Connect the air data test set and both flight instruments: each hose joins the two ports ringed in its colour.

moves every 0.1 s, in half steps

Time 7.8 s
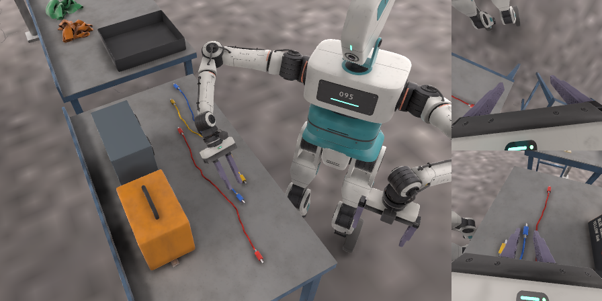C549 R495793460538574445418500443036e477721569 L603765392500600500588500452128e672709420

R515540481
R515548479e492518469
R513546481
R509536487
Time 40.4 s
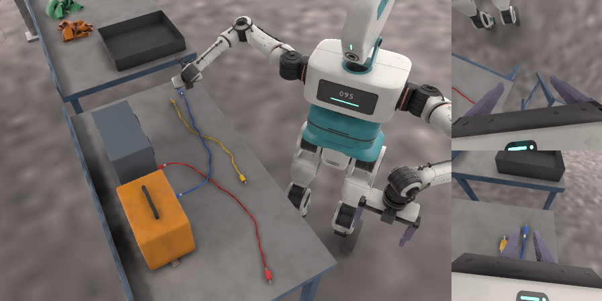C549 R432792611471575560590500544036e509722616 L603765392500600500588500452128e673709419

hold
hold
R493516510
R487532519
R486542523
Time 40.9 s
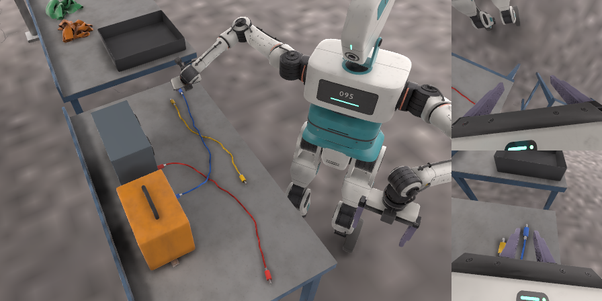C549 R431797614471574560590500544036e508722615 L603765392500600500588500452128e673709419

R489544521
R491536517e492512495
R495528512
R498516504
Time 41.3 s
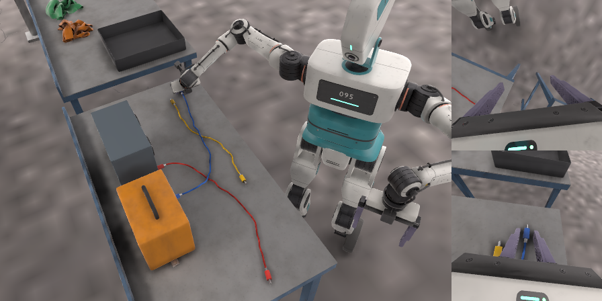C549 R429804617471574560590500544036e506724614 L603765392500600500588500452128e672709420

R498506502
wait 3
R500500500500500500464
hold
hold
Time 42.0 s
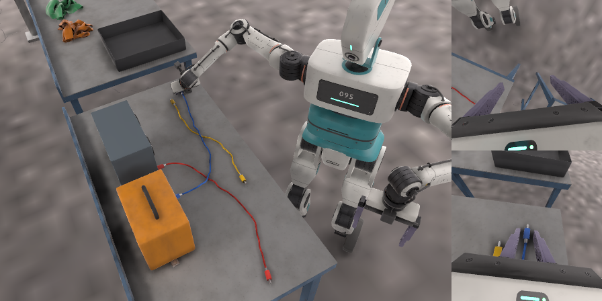C549 R429805617471574560590500544036e506724614 L603765392500600500588500452128e672709420

hold
hold
hold
R500492496
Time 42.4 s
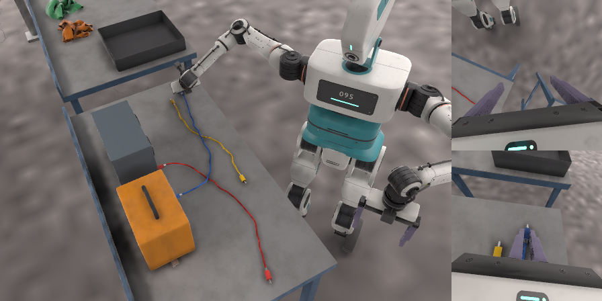C549 R429805617471574560590500544015e506724614 L603765392500600500588500452128e672709420

R501480488500498500500
R497468478500490500500
R494458468502480500500
R493456455502472500500
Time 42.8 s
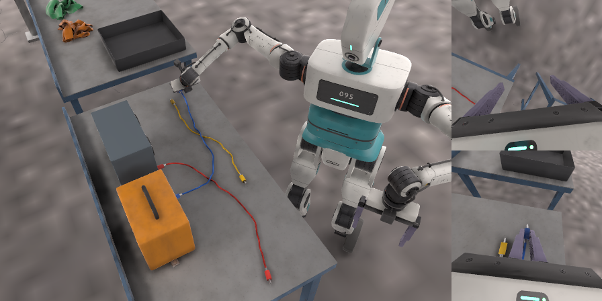C549 R428798612466574558586500551015e508722615 L603765392500600500588500452128e672709420

R492460443500466500500
R490468433500464500500e513498509
R489476427500464500500e506502504
R489482423500464500500e500498500
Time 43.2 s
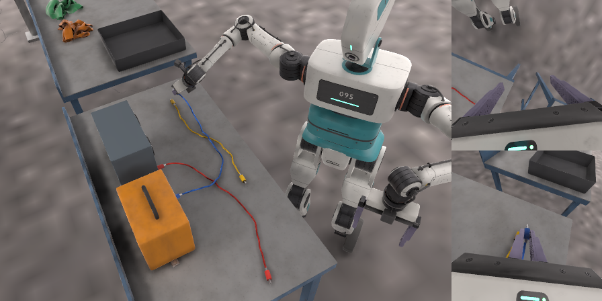C549 R426791598452574547569500572015e511721617 L603765392500600500588500452128e672709419

R491488421498464500500e498496498
R491492421498464500500e500500500
R491492421500464500500e498500500
R493492419500464500500e492498495
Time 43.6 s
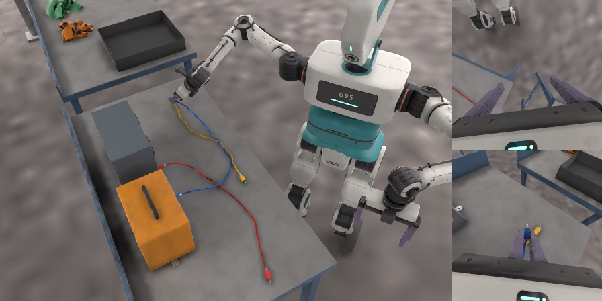C549 R424789581441574532547500588015e510721616 L604765392500600500588500452128e672710420

R493494419500464500500e492498495
R493494421500464500500e490500493
R493492421500462500500e490502493
R493492419498464500500e490500495
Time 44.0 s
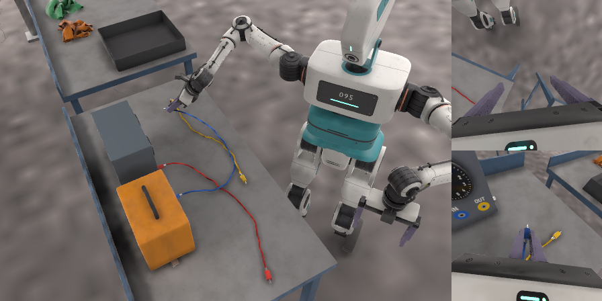C549 R423787563434574514520499598015e507721615 L603765392500600500588500452128e672709420

R495494422498464500500e487500489
R495494420500464500500e487502491
R495494420500464500500
R493494421498464500500
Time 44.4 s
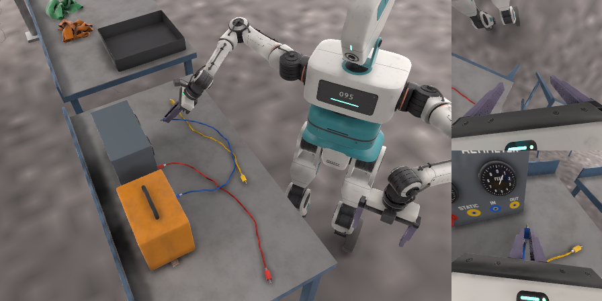C549 R421785545433574495493500600015e504721612 L603765392500600500588500452128e672709420

R491500423498464500500
R485506425500464500500
R477516430500464500500
R470522442498468500500e474510474
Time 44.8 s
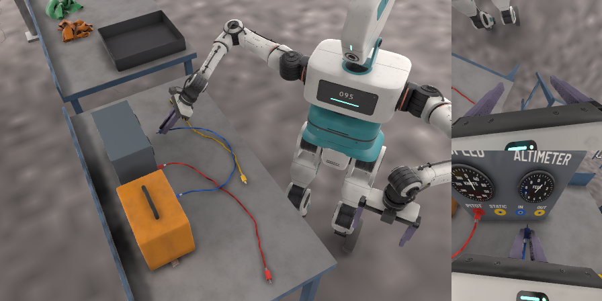C549 R418787528437574477465500594015e498721607 L603765392500600500588500452128e672709420

R469526460500476500500
R472524476500484502500
R479522487
R484514493
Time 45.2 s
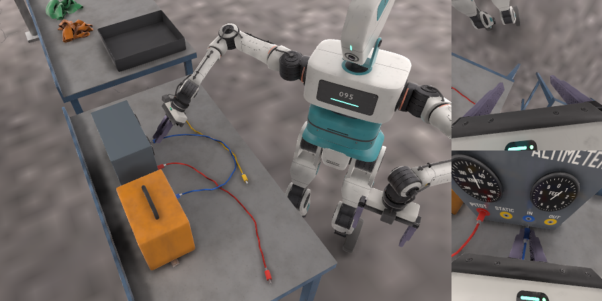C549 R412792522440574469453500589015e494722602 L603765392500600500588500452128e672709420

R492506495
R498504500
hold
R500500500
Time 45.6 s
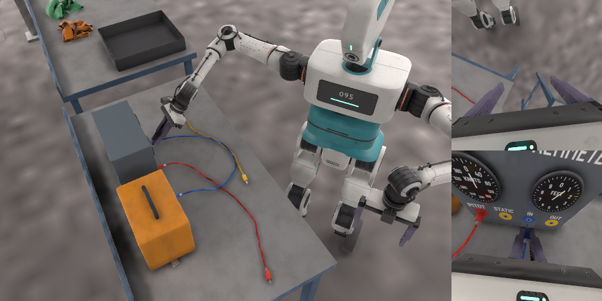C549 R411794521440574469454500589015e493723601 L603765392500600500588500452128e672709420

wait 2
R494498500
R488498497
R486500495
R484500493
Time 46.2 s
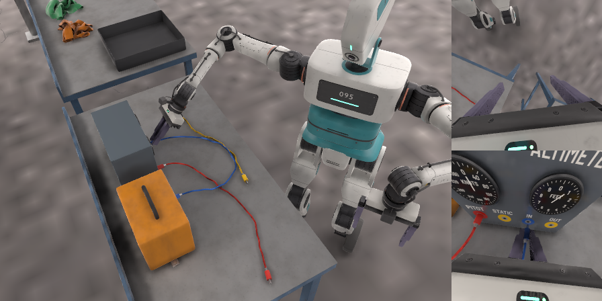C549 R409793521440574469454500589015e492723600 L603765392500600500588500452128e672709420

R484500493
R486500493
R489498491
R486498493
